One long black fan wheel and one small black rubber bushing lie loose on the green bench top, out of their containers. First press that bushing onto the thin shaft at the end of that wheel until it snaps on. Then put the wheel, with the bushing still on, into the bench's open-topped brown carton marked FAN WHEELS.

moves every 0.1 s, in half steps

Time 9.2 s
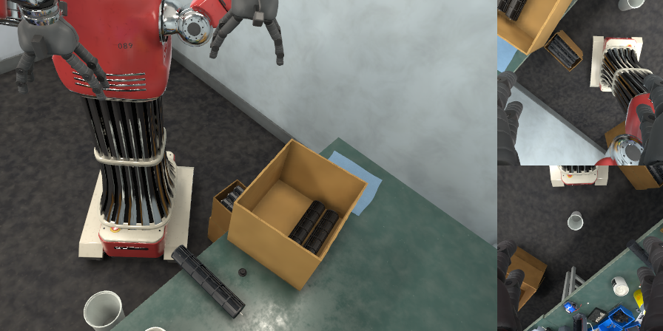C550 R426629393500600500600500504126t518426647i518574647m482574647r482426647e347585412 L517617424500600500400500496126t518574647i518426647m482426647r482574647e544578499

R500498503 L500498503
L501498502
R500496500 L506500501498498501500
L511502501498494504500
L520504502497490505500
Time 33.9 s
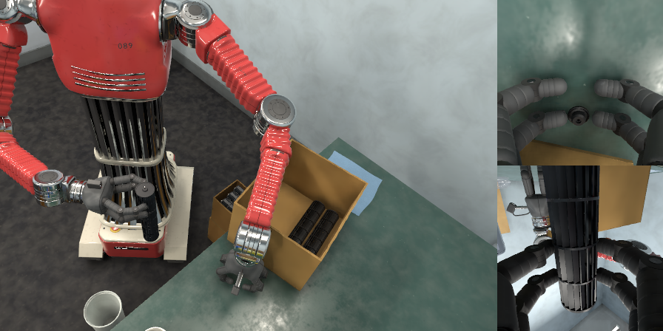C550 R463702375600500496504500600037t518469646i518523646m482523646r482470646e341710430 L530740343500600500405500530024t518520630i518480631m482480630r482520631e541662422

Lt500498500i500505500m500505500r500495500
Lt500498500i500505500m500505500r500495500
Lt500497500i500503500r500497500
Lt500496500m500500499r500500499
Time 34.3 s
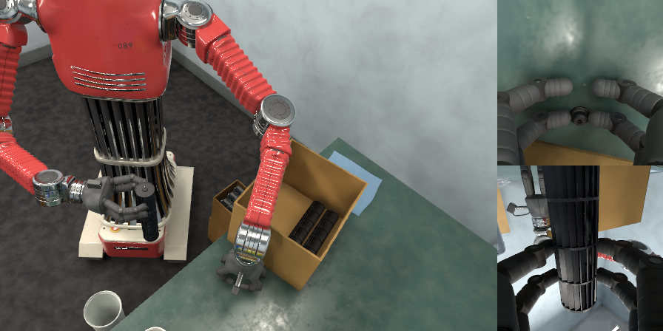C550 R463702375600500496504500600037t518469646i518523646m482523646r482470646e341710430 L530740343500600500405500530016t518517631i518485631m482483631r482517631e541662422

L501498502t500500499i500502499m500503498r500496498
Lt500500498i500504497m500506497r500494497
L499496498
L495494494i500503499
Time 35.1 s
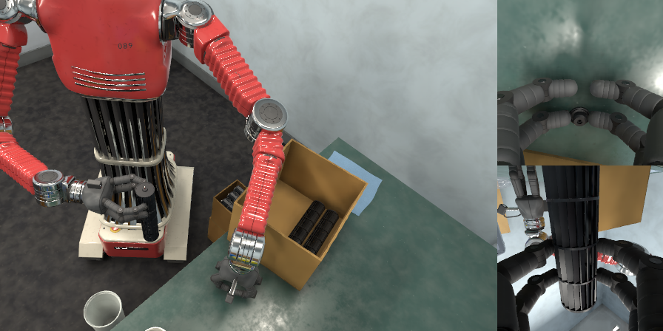C550 R463702375600500496504500600037t518469646i518523646m482523646r482470646e341710430 L526740337500600500405500530011t518516629i518489628m482483630r482516630e535662417

L492500486i500499500m500505498r500495498
L498498494t500503501i500495501m500501499r500499499
Lt500507502i500489502m500495500r500505500
Lt500508502i500487502m500492500r500508500
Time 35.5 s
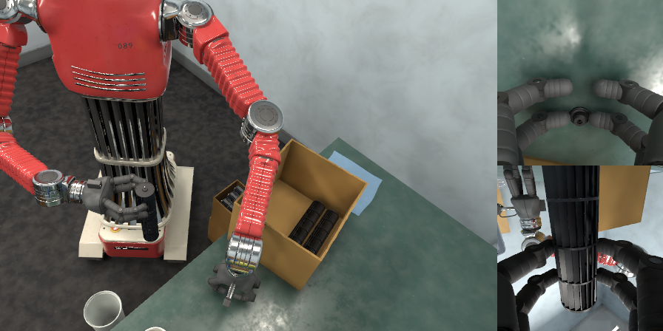C550 R463702375600500496504500600037t518469646i518523646m482523646r482470646e341710430 L525740336500600500405500530022t518521630i518483630m482481630r482518630e532662415

hold
hold
Li500498500
hold
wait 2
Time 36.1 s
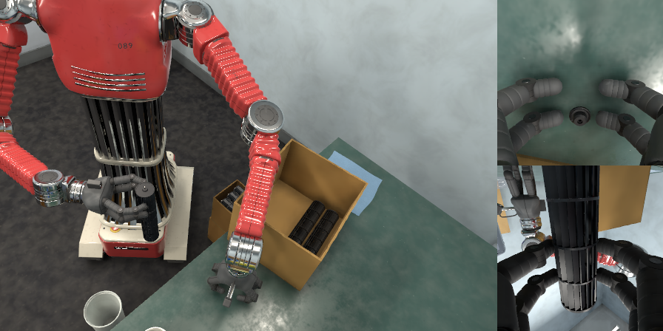C550 R463702375600500496504500600037t518469646i518523646m482523646r482470646e341710430 L525740336500600500405500530033t518525631i518475631m482475631r482524631e532662416

L500494503
L500490503
L500484503
L502478509
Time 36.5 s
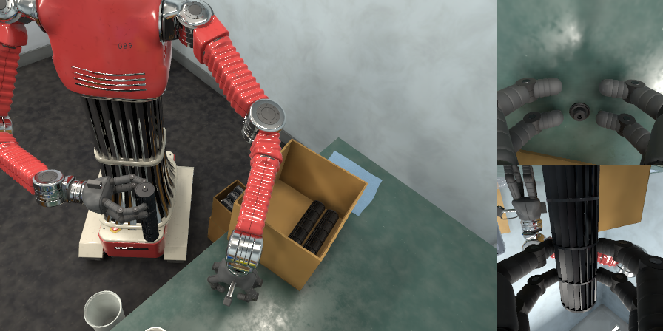C550 R463702375600500496504500600037t518469646i518523646m482523646r482470646e341710430 L525738336500600500405500530033t518525631i518475631m482475631r482524631e533662416

L505476519
L510478533502500499500
L513484538
L512490531
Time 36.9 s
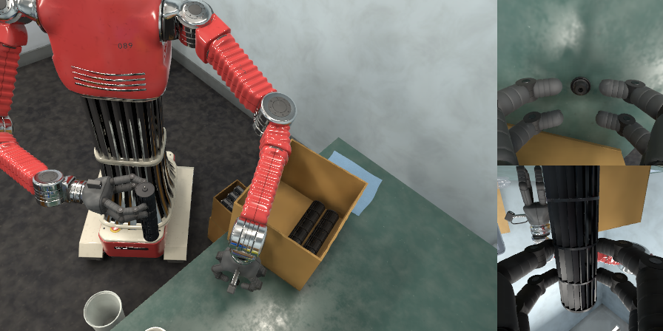C550 R463702375600500496504500600037t518469646i518523646m482523646r482470646e341710430 L527735342501600500405501530033t518525631i518475631m482475631r482524631e540660421

L506494521
L503494510
hold
hold
hold
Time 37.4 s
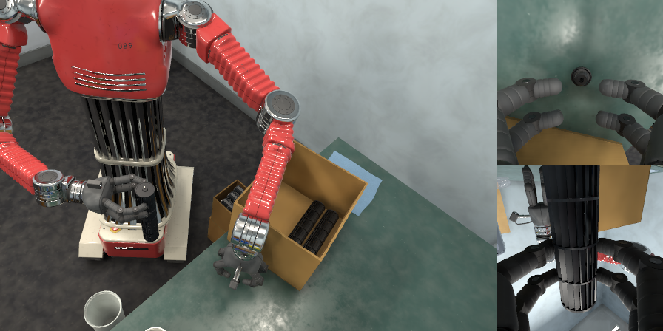C550 R463702375600500496504500600037t518469646i518523646m482523646r482470646e341710430 L528734344500600501405500530033t518525631i518475631m482475631r482524631e543659423

hold
hold
L500502503
L500506503
L500508503
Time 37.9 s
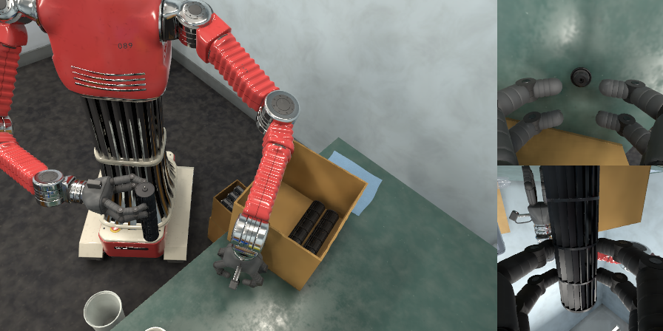C550 R463702375600500496504500600037t518469646i518523646m482523646r482470646e341710430 L528735344500600501405500530033t518525631i518475631m482475631r482524631e543660423

L500508503
L500508503
L500508503
L500508500
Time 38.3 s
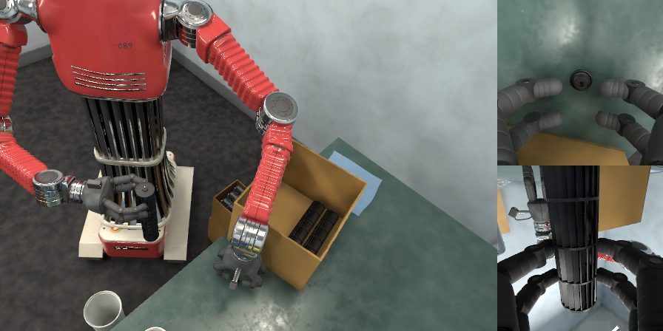C550 R463702375600500496504500600037t518469646i518523646m482523646r482470646e341710430 L528738345500600501405500530033t518525631i518475631m482475631r482524631e542661423

L500506500
L498506501
L500508503
L500508503
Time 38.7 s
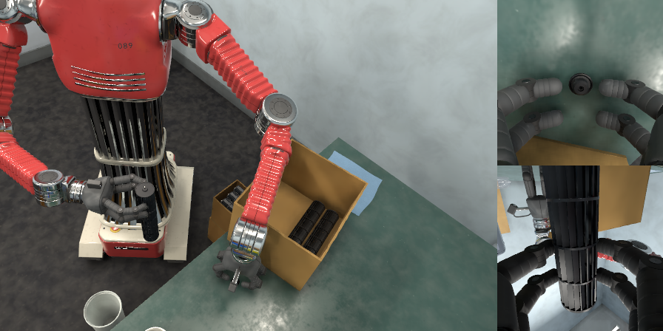C550 R463702375600500496504500600037t518469646i518523646m482523646r482470646e341710430 L528740344500600501405500530033t518525631i518475631m482475631r482524631e542662423

L501506502
L500496503
hold
L500496500
